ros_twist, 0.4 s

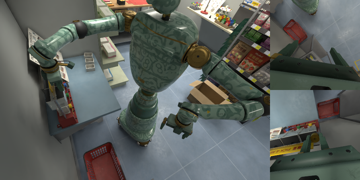R 576 -195 1130, -1 0 -100, 34 94 0, 28. L 295 357 1025, 0 -1 -100, -34 94 -1, 110. Base. Camera 679 347 1680, -52 -37 -77, -68 73 10

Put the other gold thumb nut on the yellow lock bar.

right_twist: {linear: {x: 0.116, y: -0.004, z: 0.035}, angular: {x: -0.01, y: 0.00, z: 0.00}}
right_gripper: {position: 0.000}
left_twist: {linear: {x: 0.000, y: 0.000, z: 0.000}, angular: {x: 0.00, y: 0.00, z: 0.00}}
left_gripper: {position: 0.110}
cmd_vel: {linear: {x: 0.000, y: 0.000}, angular: {z: 0.000}}
